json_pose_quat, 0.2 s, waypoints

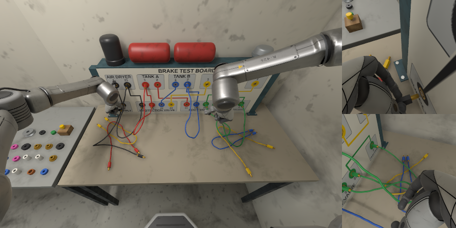R 555 -200 243, 43 35 -83, 0 -92 -39, 12, tips 16 31 123, 18 71 124, 7 47 80, -11 44 71. L 740 315 93, 38 -40 -84, 1 -90 44, 1, tips 18 -39 123, 19 -62 124, 7 -49 67, -11 -47 60. Base. Head -1 47. Camera 137 0 705, 68 -1 -74, -1 -100 0
{"right": {"position": [0.555, -0.200, 0.243], "rotation": [0.196, -0.955, 0.045, -0.218], "gripper": 0.012, "thumb": [0.016, 0.031, 0.123], "index": [0.018, 0.071, 0.124], "middle": [0.007, 0.047, 0.080], "ring": [-0.011, 0.044, 0.071]}, "left": {"position": [0.740, 0.315, 0.093], "rotation": [0.219, 0.957, 0.048, 0.186], "gripper": 0.001, "thumb": [0.018, -0.039, 0.123], "index": [0.019, -0.062, 0.124], "middle": [0.007, -0.049, 0.067], "ring": [-0.011, -0.047, 0.060]}, "base": [0.000, 0.000, 0.000], "head": [-0.011, 0.821]}

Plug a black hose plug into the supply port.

{"right": {"position": [0.555, -0.199, 0.243], "thumb": [0.017, 0.031, 0.123], "ring": [-0.011, 0.043, 0.071]}, "left": {"position": [0.740, 0.315, 0.094], "thumb": [0.020, -0.050, 0.119], "index": [0.021, -0.051, 0.119]}}
